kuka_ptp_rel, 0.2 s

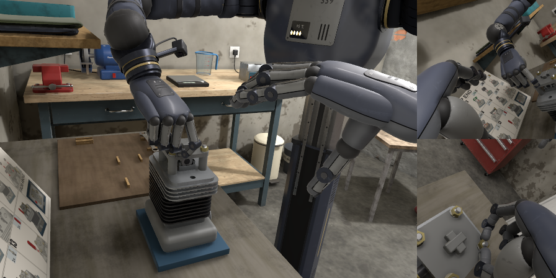R joints 83 29 -95 84 108 -50 -41, 550 -24 1054, 0 0 -100, 8 100 0, 2, tips 18 35 106, 24 58 109, 6 45 63, -10 43 56, -22 42 51. L joints 51 36 -27 64 120 -87 -74, 594 196 1166, 3 -65 -76, -4 76 -65, 96, tips 15 12 123, 21 -106 124, 4 -107 125, -13 -107 121, -28 -103 103. Torso joints 840. Base. Camera 895 335 1286, -72 -58 -36, -65 76 7

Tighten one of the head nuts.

R: PTP_REL {A1 -0.21, A2 0.24, A3 0.08, A4 -0.07, A5 0.07, A6 -0.04, A7 -0.38}
R: GRIP(0.1)
L: PTP_REL {A1 0.06, A2 -0.06, A3 -0.05, A4 -0.07, A5 -0.05, A6 0.02, A7 0.00}
